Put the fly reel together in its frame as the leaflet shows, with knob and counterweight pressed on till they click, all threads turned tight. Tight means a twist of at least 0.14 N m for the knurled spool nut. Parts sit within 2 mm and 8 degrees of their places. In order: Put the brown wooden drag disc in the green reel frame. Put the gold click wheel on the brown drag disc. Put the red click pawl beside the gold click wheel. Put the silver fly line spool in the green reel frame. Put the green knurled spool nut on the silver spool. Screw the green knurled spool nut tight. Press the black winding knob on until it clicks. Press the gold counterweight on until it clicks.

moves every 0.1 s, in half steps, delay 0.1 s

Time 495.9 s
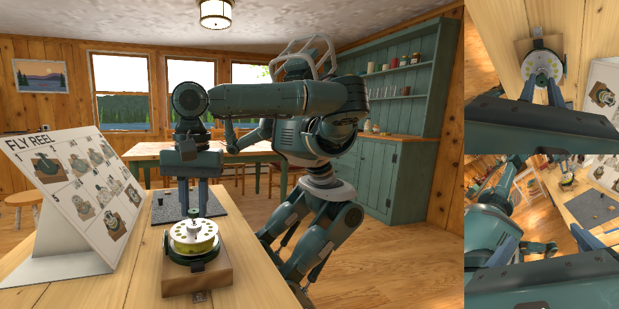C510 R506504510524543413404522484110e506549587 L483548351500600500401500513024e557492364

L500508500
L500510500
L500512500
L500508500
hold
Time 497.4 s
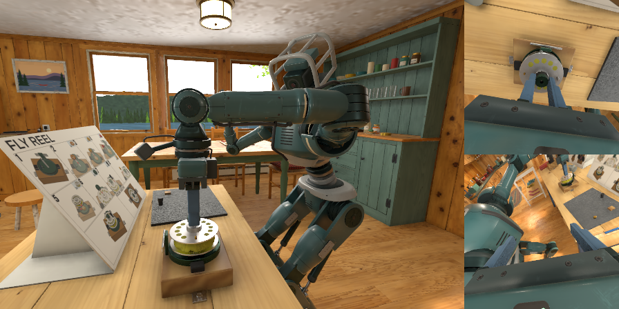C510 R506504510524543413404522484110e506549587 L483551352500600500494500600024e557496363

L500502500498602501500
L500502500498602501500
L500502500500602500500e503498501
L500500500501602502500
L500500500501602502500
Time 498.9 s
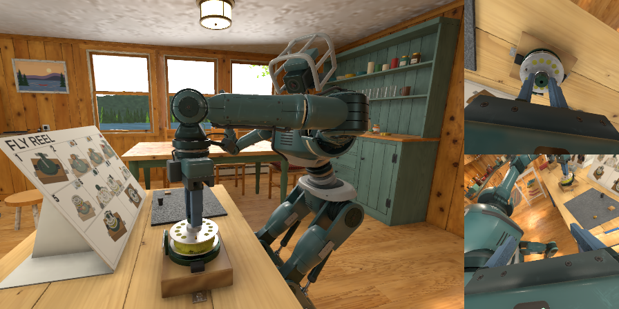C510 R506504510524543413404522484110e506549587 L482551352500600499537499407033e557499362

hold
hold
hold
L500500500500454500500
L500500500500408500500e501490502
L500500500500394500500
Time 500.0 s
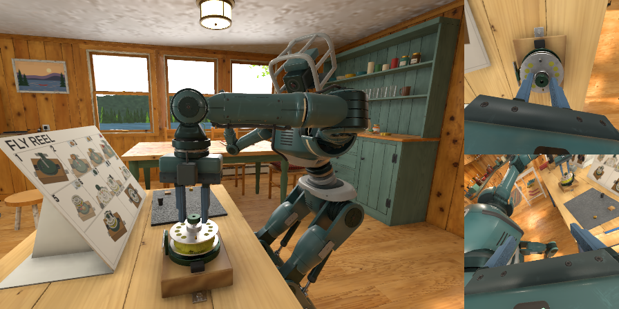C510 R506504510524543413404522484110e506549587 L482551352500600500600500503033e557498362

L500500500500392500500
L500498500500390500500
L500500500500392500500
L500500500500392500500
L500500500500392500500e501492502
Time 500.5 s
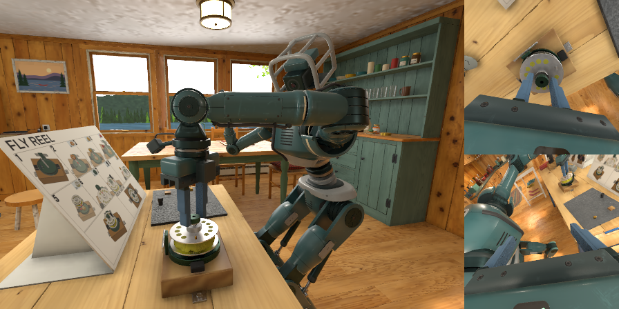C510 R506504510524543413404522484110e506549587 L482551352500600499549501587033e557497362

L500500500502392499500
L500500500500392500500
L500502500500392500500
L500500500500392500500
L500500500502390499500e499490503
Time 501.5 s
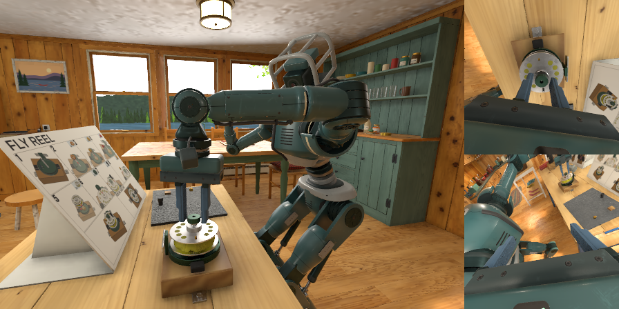C510 R506504510524543413404522484110e506549587 L483551352499600499400499503033e557494363

L498500501502392499500
L500500500500392500500
L500500500499390498500
L500500500502392499500
L500500500502400499500
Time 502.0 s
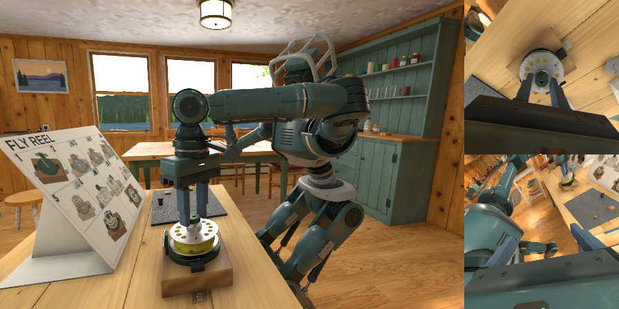C510 R506504510524543413404522484110e506549587 L482551352500600499446499416033e557493364

L502500499500436500500
L500500500500478500500
hold
L500500500500500500467
hold
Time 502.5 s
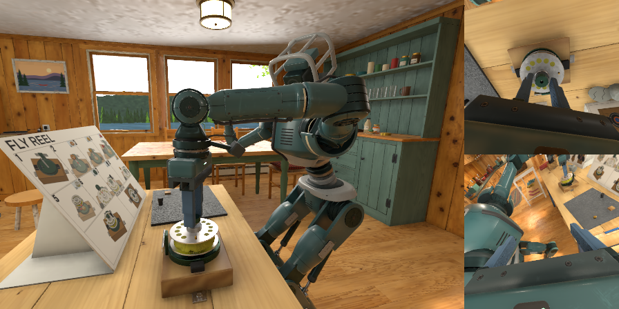C510 R506504510524543413404522484110e506549587 L482551352500600500482500402033e557492364

hold
hold
hold
hold
L500500500500546500500e499496503
L500500500500592500500
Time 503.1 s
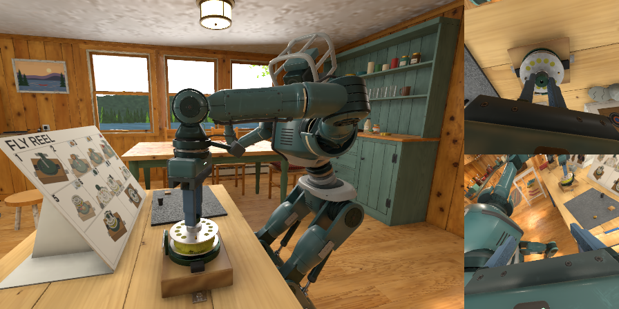C510 R506504510524543413404522484110e506549587 L482551352500600500478499402024e557492364

L500500500498608501500
L500500500498608501500
L500500500500610500500
L500500500498610501500
L500500500499608503500e501502497
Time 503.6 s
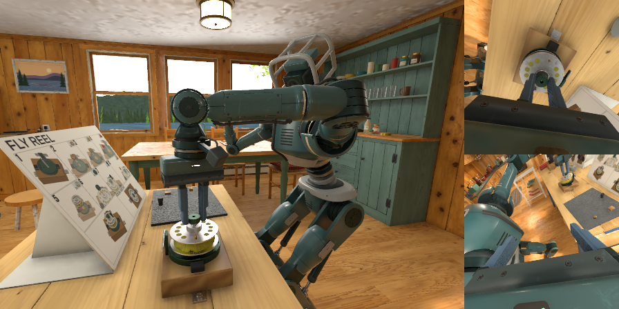C510 R506504510524543413404522484110e506549587 L483551352500600500405500468024e557494363

L500500500499608503500
L499500498499608503500
L499500498501608502500
L497500499501610502500
L497500499499610503500e502500499
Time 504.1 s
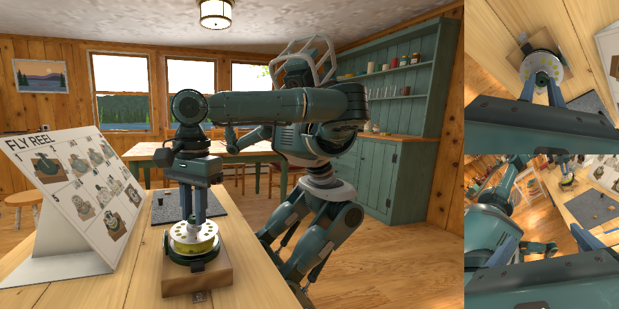C510 R506504511524543413404522484110e506549587 L483551352500600500423501564024e557495363

L498500501499608503500
L498500501501608502500
L498500501501610502500
L498500501501610502500
L498500501501610502500
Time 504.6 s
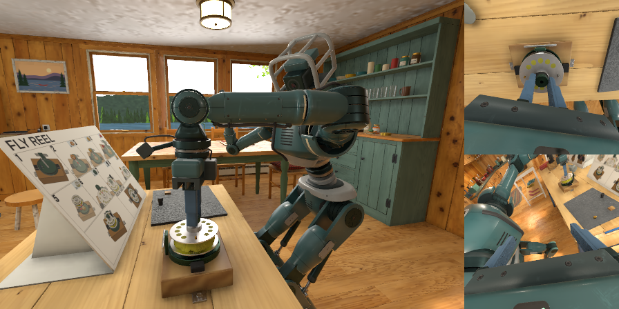C510 R506504510524543413404522484110e506549587 L483551352500600499515501599024e557497363

L498500501501608502500e502498499
L498500501501608502500
L498500501501608502500
L498500501500610500500
L498500501500610500500
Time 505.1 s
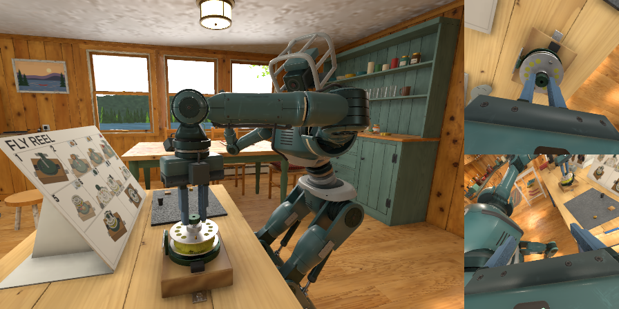C510 R506504510524543413404522484110e506549587 L483551351500600499593500538024e557497362

L500500500501608502500
L500500500501608502500e502500499
L500500500500608500500
L500500500501610502500
L500500500501608502500
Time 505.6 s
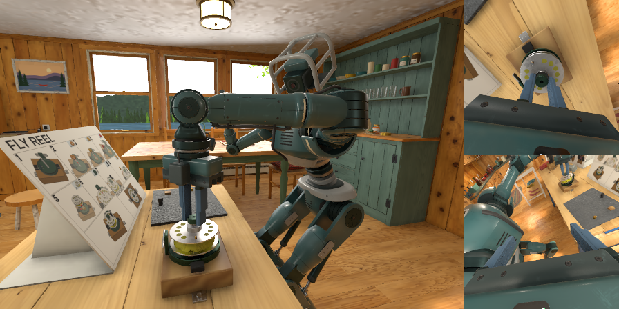C510 R506504510524543413404522484110e506549587 L482551352500600499580500441024e557498362

L500500500500602500510
L500500500500564500509
hold
hold
L500502500501500502500
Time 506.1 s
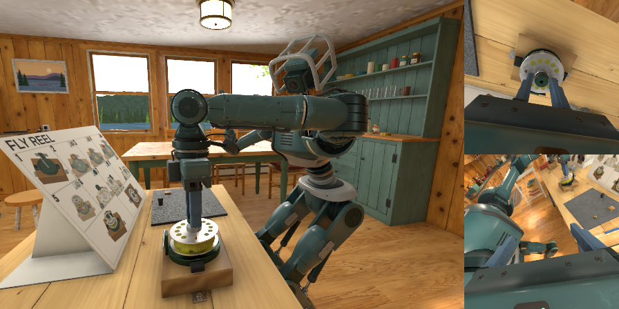C510 R506504510524543413404522484110e506549587 L482551352500600499533499406033e557500362

hold
L500500500
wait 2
L500500500500454500500e496490501
L500500500500408500500
L500498500500392500500
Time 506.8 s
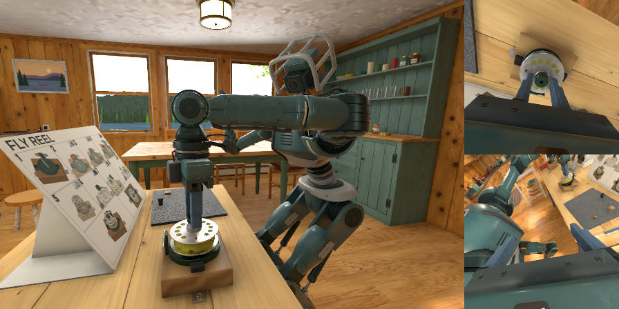C510 R506504510524543413404522484110e506549587 L482551351500600500546500411033e557499362

L500500500502392499500
L500500500502392499500
L500500500500392500500
L500500500500390500500e503492501
L500500500502390499500
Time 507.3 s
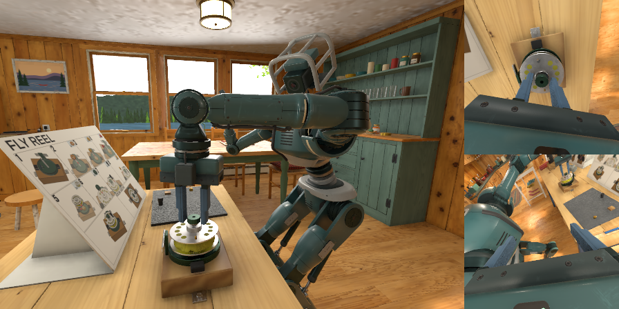C510 R506504510524543413404522484110e506549587 L482551352500600499600500492033e557499362

L500500500502392499500
L500500500500392500500
L500500500500392500500
L500500500500392500500e501490502
L500500500500392500500
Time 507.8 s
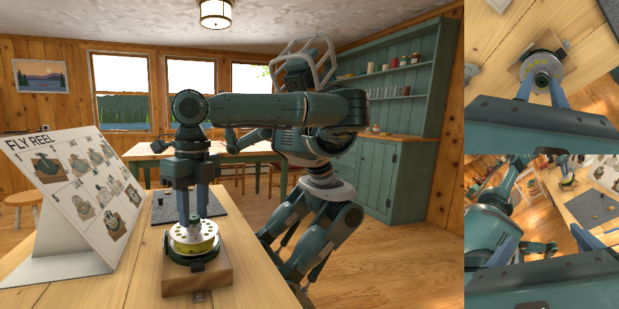C510 R506504510524543413404522484110e506549587 L482551352500600499557501582033e557498362

L500500500500392500500
L500500500502390499500
L500500500502392499500
L500500500500392500500e499492503
L500500500500392500500
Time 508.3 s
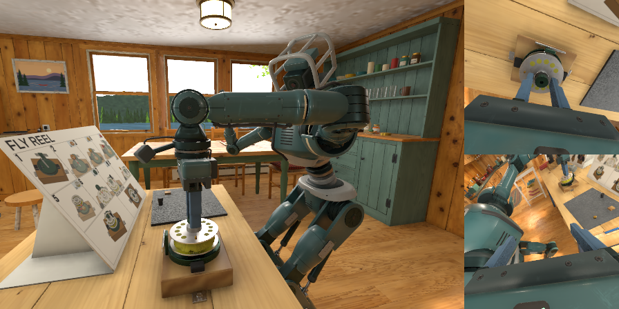C510 R506504510524543413404522484110e506549587 L482551352500600500460500592033e557496362

L501498502500392500500
L500500500502392499500
L500500500502392499500
L500502500501390497500e495490504
L498500501500392500500
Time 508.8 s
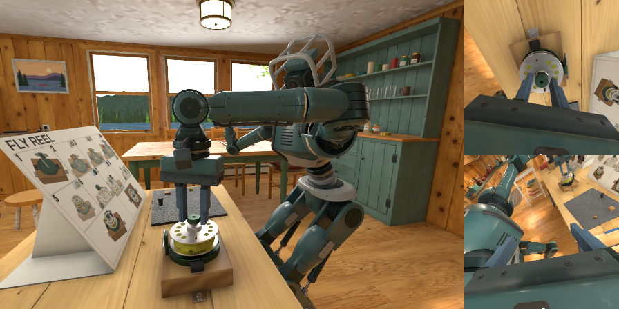C510 R506504510524543413404522484110e505549587 L483551351499600500401499513033e557495363

L498500501500392500500
L502500499502390499500
L502500499502392499500
L500500500500392500500e500486504
L500500500499398498500
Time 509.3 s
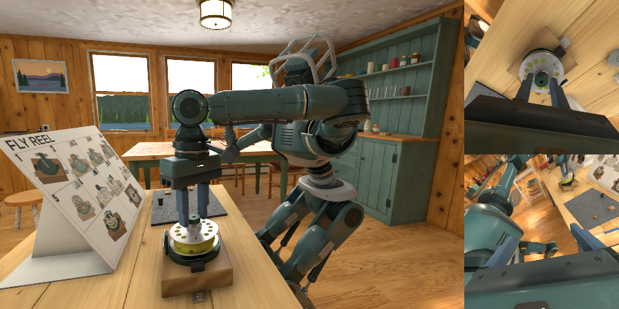C510 R506504510524543413404522484110e506549587 L482551352499600500430499428033e557493363

L500498500500436500500
L500500500500478500500
hold
L500500500500500500466
hold
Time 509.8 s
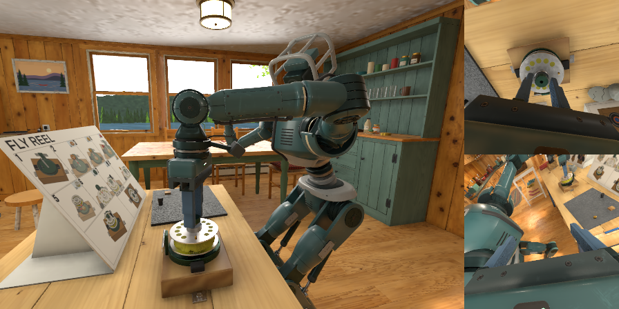C510 R506504510524543413404522484110e506549587 L482551351500600499482499402033e557491364

hold
hold
hold
hold
L500500500500546500500
L500500500500592500500
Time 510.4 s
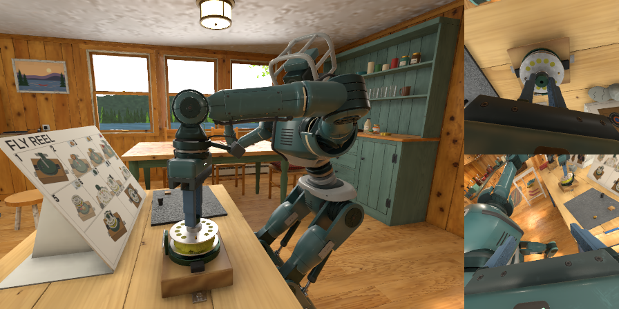C510 R506504510524543413404522484110e506549587 L482551352500600499478499403024e557492364

L500500500500608500500
L500500500500608500500
L500500500500608500500
L500500500498608501500
L500500500498610501500e500500500
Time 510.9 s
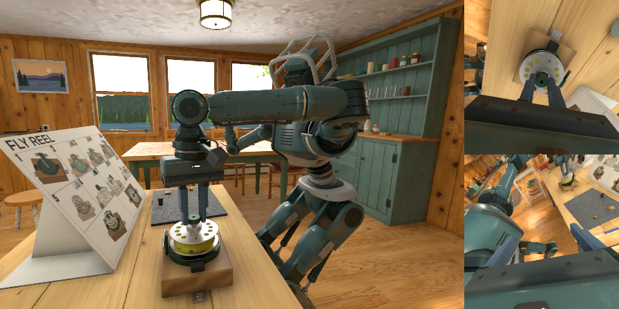C510 R506504510524543413404522484110e506549587 L483551352500600500405500467024e557494363

L500500500500608500500
L500500500500608500500
L499500498499608503500
L499500498499610503500
L499500498498610501500
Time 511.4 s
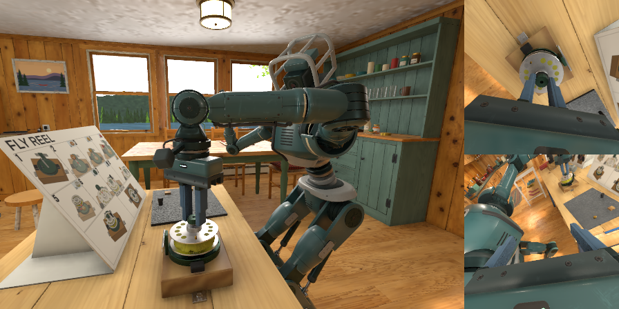C510 R506504511524543413404522484110e505549587 L483551352500600499423500564024e557496363

L498500501501608502500e502500499
L498500501501608502500
L498500501499608503500
L498500501501608502500
L498500501500608500500
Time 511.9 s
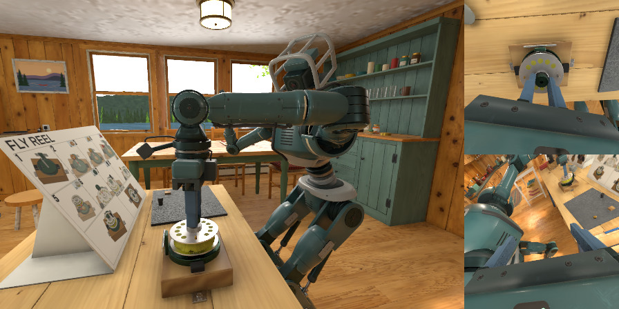C510 R506504510524543413404522484110e506549587 L483551352500600499515501599024e557497362

L500500500500608500500e500500500
L500500500501608502500
L498500501501610502500
L498500501500610500500
L498500501498608501500
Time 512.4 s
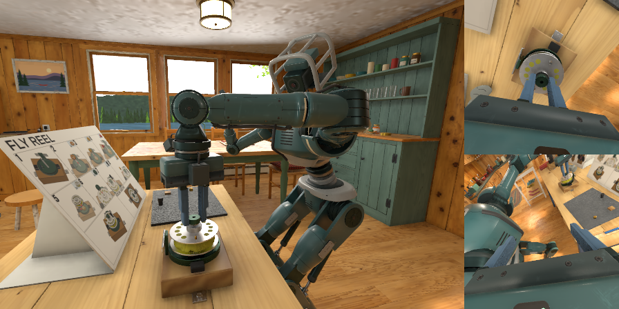C510 R506504510524543413404522484110e506549587 L483551352500600500593500538024e557498362

L500500500499608503500e504498499
L500500500501608502500
L500500500500610500500
L500500500500610500500
L500502500501608502500
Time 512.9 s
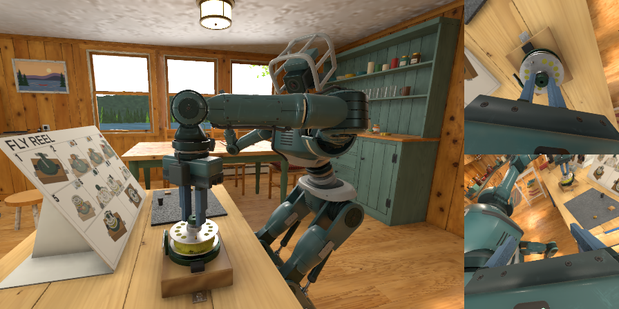C510 R506504510524543413404522484110e506549587 L482551352500600499580500440024e557499362

L500502500501600502510
L500500500500564500509
L500500500500522500500
hold
hold
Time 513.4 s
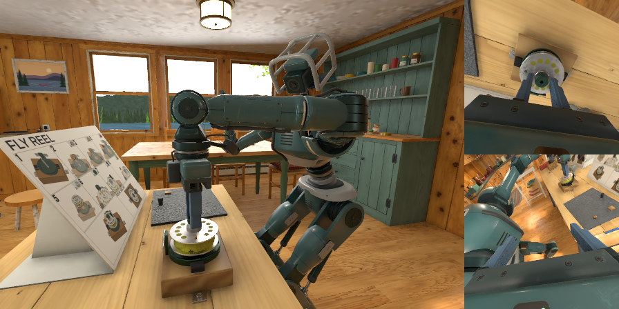C510 R506504510524543413404522484110e506549587 L482551352500600500533500406033e557500362

hold
L500500500500454500500e503492501
L500500500500408500500
L500500500500392500500
L500500500500392500500
L500500500500392500500
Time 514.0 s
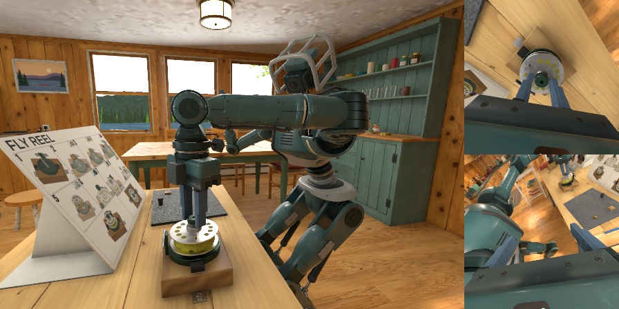C510 R506504510524543413404522484110e506549587 L482552352500600499577500437033e557499362

L500500500500392500500e501492502
L500500500500390500500
L500500500501390502500
L500500500502392499500
L500500500502392499500
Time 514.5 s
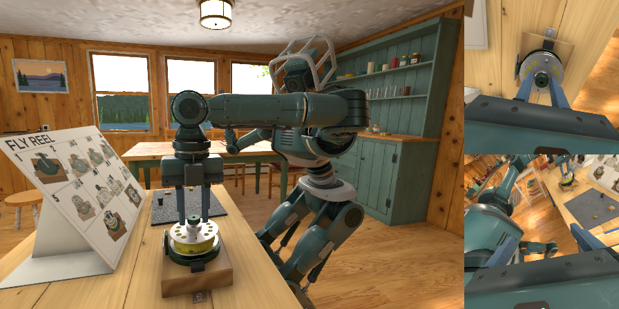C510 R506504510524543413404522484110e506549587 L482552352500600499594501534033e557498362

L500500500500392500500e503492501
L500500500500392500500
L500498500500392500500
L500500500500392500500
L500500500500390500500
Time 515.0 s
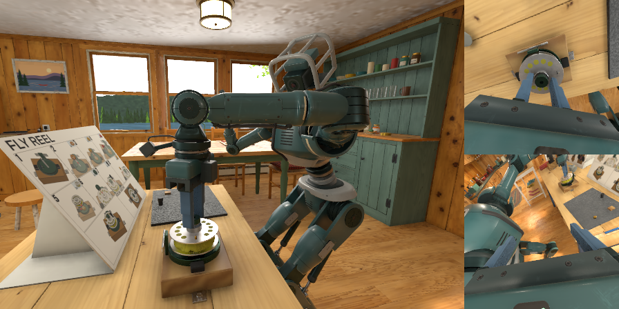C510 R506504510524543413404522484110e506549587 L482551352500600500530500595033e557497362

L500500500502390499500e499490503
L500500500502392499500
L498500501500392500500
L500502500500392500500
L500500500500392500500
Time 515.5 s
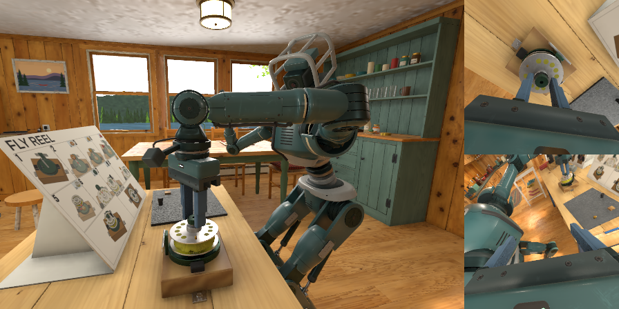C510 R506504510524543413404522484110e506549587 L482552352500600500426500568033e557496363

L500500500502392499500e497490503
L500500500502392499500
L500498500500392500500
L500500500499390498500
L500500500502390499500
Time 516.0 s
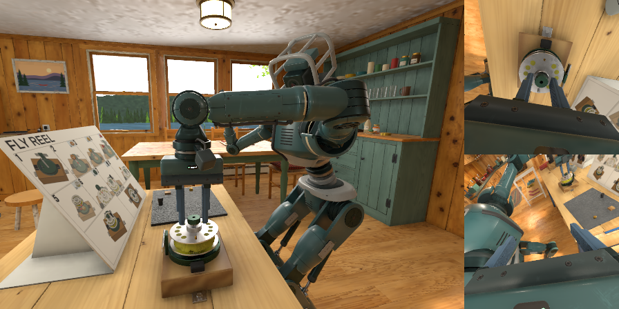C510 R506504510524543413404522484110e506549587 L482552352499600499404499473033e557494363

L500500500502392499500
L500500500500392500500e497490503
L500500500500400500500
L500500500500436500500
L500500500
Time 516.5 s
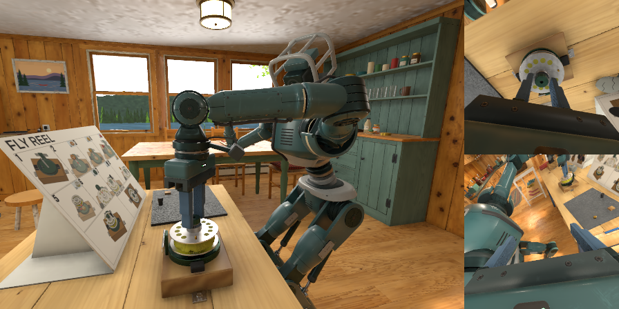C510 R506504511524543413404522484110e506549587 L482552352499600499472499404033e557492364

hold
L500500500502500499467
L500500500
hold
hold
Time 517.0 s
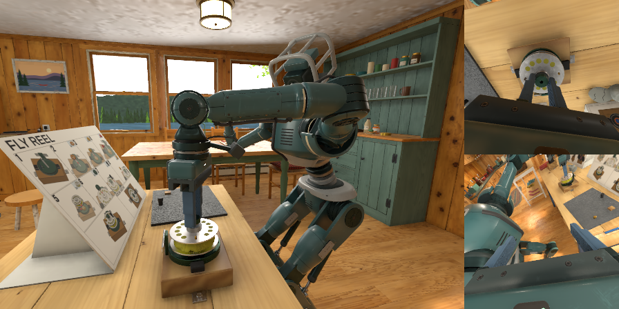C510 R506504510524543413404522484110e506549587 L482552352500600500482500402025e557492364

hold
hold
L500500500498546501500
L500500500498592501500
L500500500500608500500
L500500500498608501500e502502499
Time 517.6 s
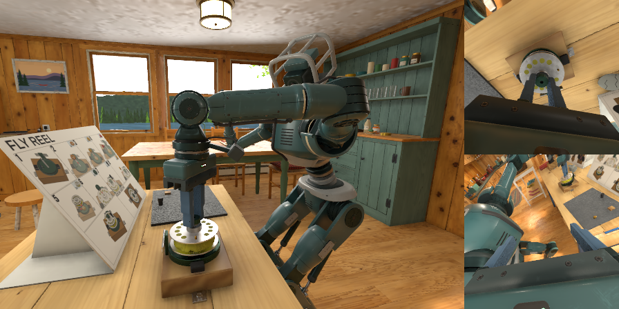C510 R506504510524543413404522484110e506549587 L482552352500600500450500413024e557493364

L500500500499610503500
L500500500499608503500
L499500498499608503500
L499500498499610503500
L499500498499610503500e499500498
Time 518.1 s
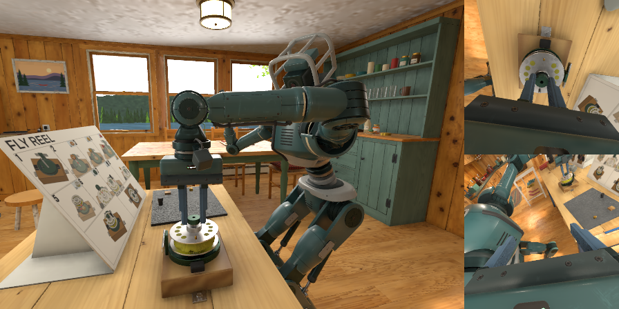C510 R506504510524543413404522484110e506549587 L483552352500600500400500497024e557495363

L499500498499608503500
L497500499499608503500
L497500499501608502500
L497500499501608502500
L497500499501608502500
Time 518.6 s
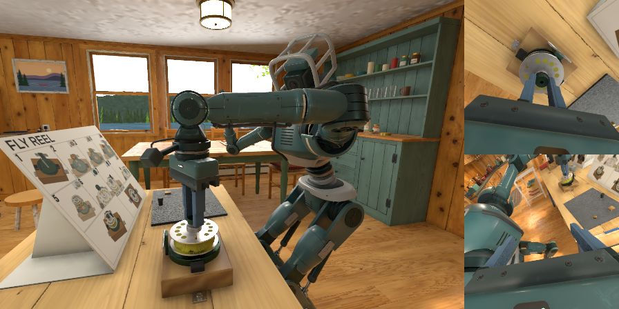C510 R506504510524543413404522484110e506549587 L483552352500600499446501584024e557496363

L498500501501610502500e502500499
L498500501501608502500
L498500501501608502500
L498500501501608502500
L498500501501608502500
